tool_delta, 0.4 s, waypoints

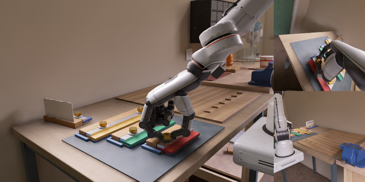R 71 282 583, 1 100 0, -97 1 23, 7, tips 21 46 155, 29 85 157, 9 63 98, -14 58 88, -31 58 79. Camera 317, -1 24 97, 100 4 0

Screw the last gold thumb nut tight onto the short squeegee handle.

R501500500500500500507t504495500i497505500m500500499r500500500l501500500
